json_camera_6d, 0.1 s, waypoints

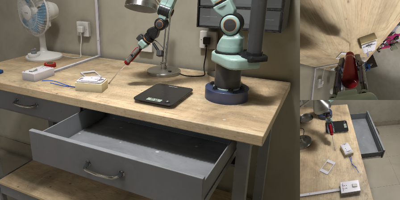R -80 -179 1454, -62 62 48, -35 33 -88, 27. Camera 617, 0 -94 -35
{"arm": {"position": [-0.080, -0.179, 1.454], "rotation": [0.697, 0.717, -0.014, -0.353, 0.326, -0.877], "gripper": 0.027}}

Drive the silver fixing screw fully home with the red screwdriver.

{"arm": {"position": [-0.081, -0.189, 1.449], "rotation": [0.694, 0.720, -0.014, -0.352, 0.322, -0.879], "gripper": 0.000}}
